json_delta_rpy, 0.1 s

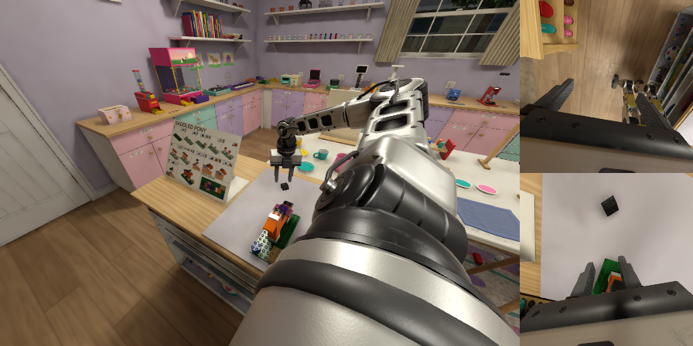R 296 -586 137, 0 0 -100, -83 -55 0, 42. L 351 395 377, 0 0 -100, 0 -100 0, 110. Base. Head -58 36. Camera 86 -74 559, 43 -69 -59, -85 -53 0

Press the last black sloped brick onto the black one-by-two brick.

{"right": {"position": {"x": 6.6, "y": -20.3, "z": -15.6}, "rotation": {"roll": 0.0, "pitch": -0.1, "yaw": 3.3}}}
